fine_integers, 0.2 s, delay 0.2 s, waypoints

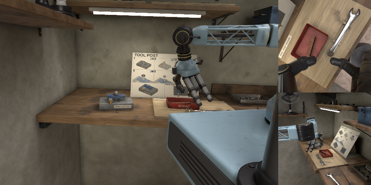R 670 -60 98, 15 -23 -96, -97 -21 -10, 37, tips 0 -35 158, 30 122 160, 0 25 160, -30 125 157. Base. Camera -182 380 326, 94 -23 -24, -23 -97 4
67014,-5982,9809,23468,-19168,4020,3715,0,-3500,15846,3034,12176,15967,0,2545,15998,-3034,12476,15693,0,0,0

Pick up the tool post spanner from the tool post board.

64456,-12574,9809,21256,-22583,1582,3346,0,-3223,15896,3034,12547,15616,0,2348,15970,-3034,12520,15691,11,0,-4
